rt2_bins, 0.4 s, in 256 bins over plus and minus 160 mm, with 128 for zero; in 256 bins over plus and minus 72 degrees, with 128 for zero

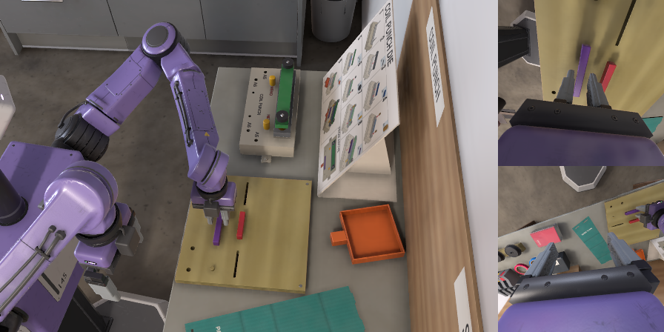R 346 -101 354, 0 1 -100, 1 100 1, 94. L 398 189 37, 0 0 -100, 99 11 0, 26. Base. Camera 677 -423 1148, -18 56 -81, 97 23 -6

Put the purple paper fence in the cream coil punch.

0 128 128 128 128 128 128 0 128 128 117 128 128 128 183 128 128 128
